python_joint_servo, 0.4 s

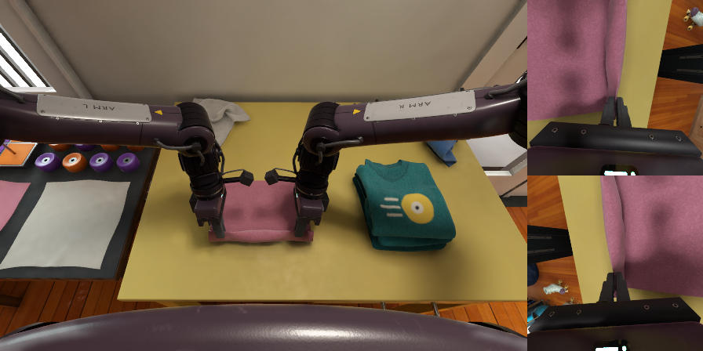R joints 93 27 -119 101 -64 22 74, 357 -87 831, -39 11 -91, 92 0 -39, 4. L joints 93 31 -118 102 -66 20 71, 355 106 831, -39 -11 -92, -92 0 39, 4. Torso joints 721. Base. Head 0 56. Camera 127 0 1419, 55 0 -83, 0 -100 0
right.servo_j([1.632, 0.475, -2.068, 1.761, -1.114, 0.379, 1.288])
right.gripper.move(0.004)
left.servo_j([1.621, 0.536, -2.055, 1.786, -1.145, 0.354, 1.242])
left.gripper.move(0.004)
torso.move(0.721)
base.move(0.000, 0.000, 0.000)
head.move(0.000, 0.979)

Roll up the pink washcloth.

right.servo_j([1.576, 0.305, -2.131, 1.412, -1.225, 0.710, 1.085])
right.gripper.move(0.000)
left.servo_j([1.567, 0.354, -2.112, 1.433, -1.264, 0.672, 1.045])
left.gripper.move(0.000)
